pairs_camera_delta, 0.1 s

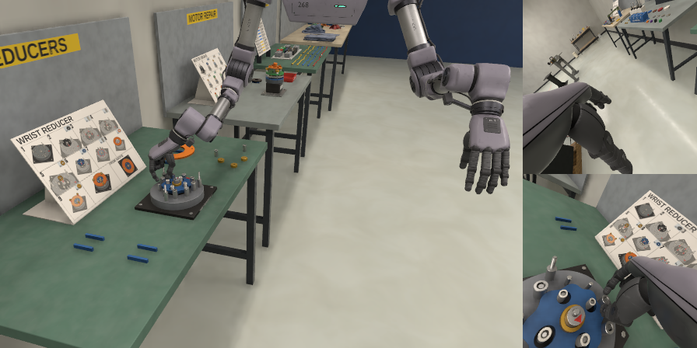R -343 9 1310, -6 90 43, -97 6 -25, 7, tips 15 32 123, 22 63 126, 5 45 63, -12 42 56, -28 40 51. L 477 2 875, -3 89 46, 25 -44 86, 96, tips 15 12 123, 26 -105 124, 5 -106 125, -16 -106 122, -40 -102 103. Base. Camera 692, 3 -89 -46

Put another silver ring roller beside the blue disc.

R: position x=+1 y=+1 z=+1 rotation rx=+0.1 ry=+0.0 rz=+0.0 grip=+6 thumb thumb_x=+0 thumb_y=-6 thumb_z=+1 index index_x=+0 index_y=+1 index_z=+0 ring ring_x=+0 ring_y=+0 ring_z=+0 little little_x=+0 little_y=+0 little_z=+0 | L: position x=+1 y=+0 z=+0 | base forward=+0 left=+0 turn_left=+0.0
